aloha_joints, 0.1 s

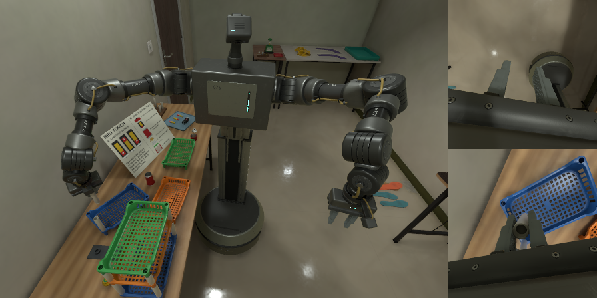R joints 106 37 -146 72 -70 21 -108, 522 -536 194, -23 -25 -94, -73 68 0, 18. L joints 120 39 -129 82 -75 25 121, 576 412 336, 0 1 -100, -13 -99 -1, 36. Torso joints 813. Base. Camera 1004 119 943, -75 -13 -65, -18 98 1
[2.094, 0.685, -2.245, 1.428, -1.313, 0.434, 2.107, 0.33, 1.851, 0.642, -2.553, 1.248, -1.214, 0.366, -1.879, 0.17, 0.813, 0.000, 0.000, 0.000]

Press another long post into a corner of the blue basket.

[2.095, 0.685, -2.245, 1.428, -1.314, 0.434, 2.107, 0.33, 1.828, 0.661, -2.581, 1.215, -1.154, 0.314, -2.058, 0.00, 0.813, 0.000, 0.000, 0.000]
